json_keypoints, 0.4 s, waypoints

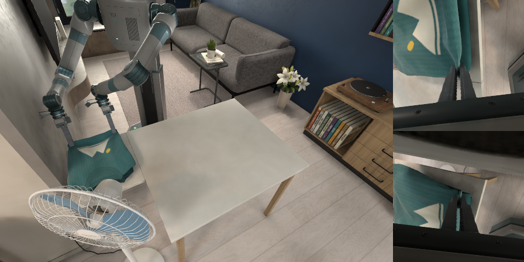R 641 -236 67, 39 28 -88, -70 -52 -48, 8. L 502 -41 67, 39 29 -87, -71 -52 -48, 8. Base. Camera 1355 544 968, -72 -6 -70, -11 99 3
{"right": {"points": [594.7, -270.4, 172.3, 651.0, -229.1, 73.7, 631.6, -243.4, 60.5]}, "left": {"points": [455.5, -75.3, 171.8, 492.5, -48.2, 60.0, 512.4, -33.7, 73.6]}, "base": [0.0, 0.0, 0.000]}

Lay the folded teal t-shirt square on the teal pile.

{"right": {"points": [591.7, -273.1, 174.5, 659.9, -222.7, 84.2, 616.6, -254.7, 54.5]}, "left": {"points": [451.5, -78.0, 174.2, 478.0, -58.4, 55.3, 519.0, -28.6, 83.5]}, "base": [0.0, -0.1, 0.000]}
